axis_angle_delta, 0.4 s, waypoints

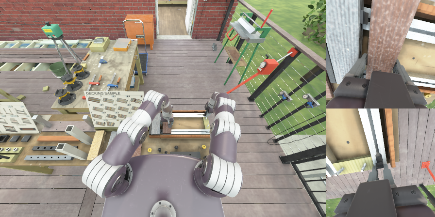R 565 -386 60, 1 0 -100, 100 0 1, 19. L 473 -30 50, 1 0 -100, 1 -100 0, 75. Base. Head 0 55. Camera 15 -2 923, 57 0 -82, 0 -100 0

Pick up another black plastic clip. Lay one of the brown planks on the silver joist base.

right position: 0.0 0.4 -0.9; rotation: -0.55 0.75 0.37 0.1; gripper: 0.0
left position: 0.1 0.0 -0.1; rotation: 0.01 0.99 0.14 0.7; gripper: 7.5
base: 0.0 0.0 0.0
head: -0.1 0.0
